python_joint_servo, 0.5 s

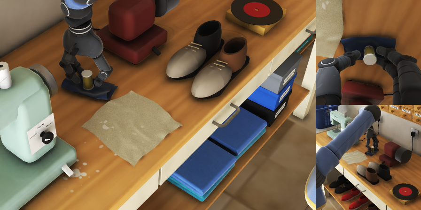R joints 114 -10 -119 72 -71 29 155, 818 214 43, 3 -10 -99, 97 25 0, 38, tips 0 -31 177, 15 29 178, -15 29 178. Torso joints 591. Camera -1 990 1028, 42 -58 -70, -78 -62 3
arm.servo_j([1.984, -0.168, -2.080, 1.254, -1.247, 0.511, 2.700])
arm.gripper.move(0.038)
arm.move_thumb(0.000, -0.031, 0.177)
arm.move_index(0.015, 0.029, 0.178)
arm.move_middle(-0.015, 0.029, 0.178)
torso.move(0.591)

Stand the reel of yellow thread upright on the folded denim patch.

arm.servo_j([2.044, -0.166, -2.071, 1.246, -1.275, 0.570, 2.675])
arm.gripper.move(0.070)
arm.move_thumb(0.000, -0.047, 0.177)
arm.move_index(0.015, 0.046, 0.178)
arm.move_middle(-0.015, 0.046, 0.179)
